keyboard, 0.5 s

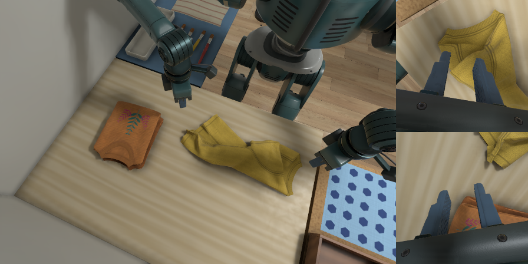R -44 542 334, 0 100 0, 21 0 -98, 32. L 343 531 137, 0 100 0, -88 0 -47, 31. Base. Camera 684, 1 93 38, 100 -1 0

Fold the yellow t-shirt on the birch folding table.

R> d16 q3 L> a1 f1 w8 e4
